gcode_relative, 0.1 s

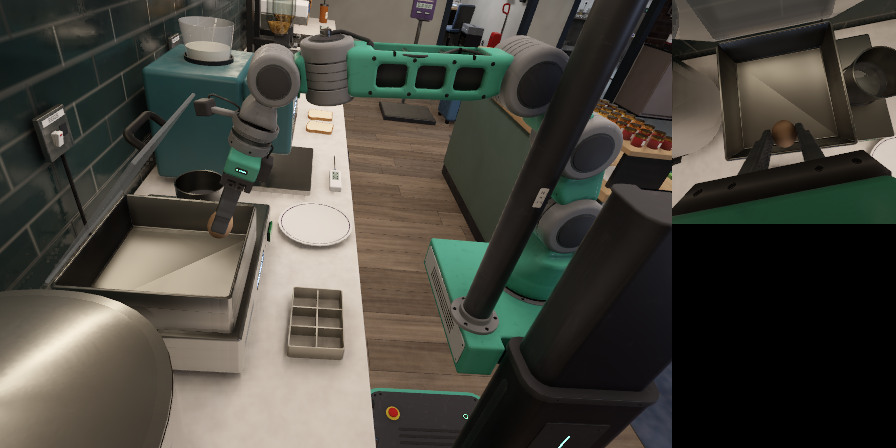R 5 631 1132, -3 32 -95, 100 7 -1, 40. Camera -563 489 1539, 81 -8 -57, -2 -99 12

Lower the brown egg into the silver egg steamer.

G91 G1 X0.8 Y12.0 Z-13.6 A0.9 B0.2 C0.2 S37.4
